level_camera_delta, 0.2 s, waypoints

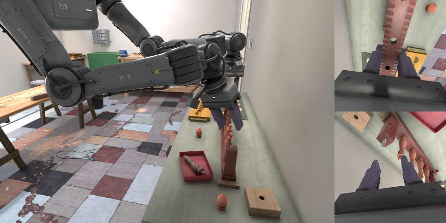R 178 256 512, 41 91 4, -65 27 71, 46. L 265 254 819, -1 100 0, -97 -1 24, 35. Base. Camera 1123, -1 38 92, 100 3 0

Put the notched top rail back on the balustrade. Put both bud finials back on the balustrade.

R472501406488468525500 L477499410499501500466 B500500500
